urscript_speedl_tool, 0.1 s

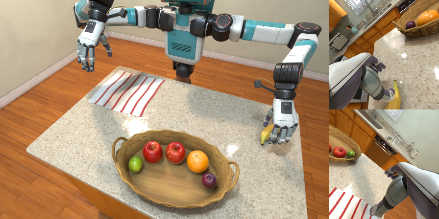R -245 358 596, 0 100 0, -41 0 -91, 93, tips 15 -10 122, 21 103 119, 4 105 123, -13 105 119, -28 101 98. L 384 545 398, 0 100 0, 11 0 99, 63, tips 15 -8 122, 21 -86 123, 4 -87 123, -13 -87 120, -28 -88 105. Camera 627, -1 72 69, 100 1 0

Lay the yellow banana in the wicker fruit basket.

speedl(in_tool([0.000, 0.000, 0.000, 0.00, 0.00, 0.00]), a=5) # right
rq_move(0) # right
set_thumb([0.000, 0.000, 0.000]) # right
set_index([0.000, 0.000, 0.000]) # right
set_middle([0.000, 0.000, 0.000]) # right
set_ring([0.000, 0.000, 0.000]) # right
set_little([0.000, 0.000, 0.000]) # right
speedl(in_tool([-0.077, 0.093, -0.012, 0.02, 0.00, -0.41]), a=5) # left
rq_move(80) # left
set_thumb([0.000, 0.000, 0.000]) # left
set_index([0.000, 0.000, 0.000]) # left
set_middle([0.000, 0.000, 0.000]) # left
set_ring([0.000, 0.000, 0.000]) # left
set_little([0.000, 0.000, 0.000]) # left
